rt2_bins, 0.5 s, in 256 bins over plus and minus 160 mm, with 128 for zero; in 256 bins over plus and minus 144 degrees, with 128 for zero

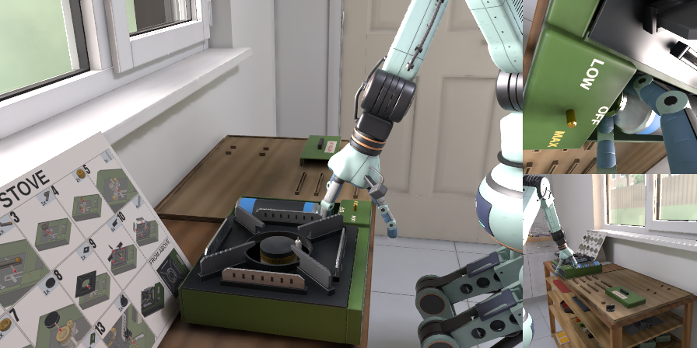R 368 367 61, 35 0 -94, 94 -2 35, 91, tips 0 -112 126, 23 8 151, -23 7 150. Base. Camera 292 1243 497, 22 -90 -37, -97 -22 -3

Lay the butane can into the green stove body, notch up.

0 128 128 130 128 128 128 120 128 128 128 127 127 127 130 126 127 128 128 128
